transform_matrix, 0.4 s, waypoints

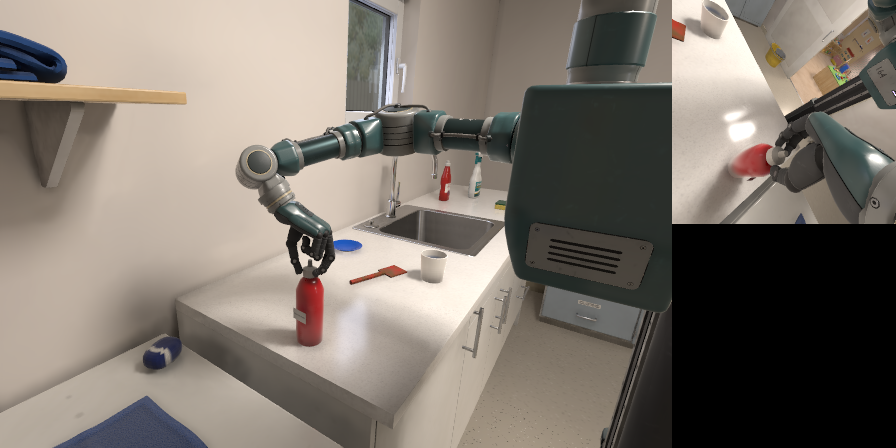R 461 28 1077, -6 9 -99, -86 -52 1, 23, tips 15 23 124, 24 64 126, 6 58 125, -10 42 56, -22 42 51. Camera 40 544 1375, 55 -78 -29, -81 -58 3
matrix: 0.515 -0.855 -0.061 0.461 -0.850 -0.519 0.091 0.028 -0.110 0.005 -0.994 1.077; gripper: 0.023; thumb: 0.015 0.023 0.124; index: 0.024 0.064 0.126; middle: 0.006 0.058 0.125; ring: -0.010 0.042 0.056; little: -0.022 0.042 0.051

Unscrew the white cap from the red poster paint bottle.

matrix: 0.074 -0.997 -0.013 0.460 -0.992 -0.075 0.103 0.030 -0.104 0.005 -0.995 1.080; gripper: 0.046; thumb: 0.015 0.016 0.124; index: 0.024 0.077 0.125; middle: 0.006 0.077 0.125; ring: -0.010 0.041 0.064; little: -0.022 0.040 0.056
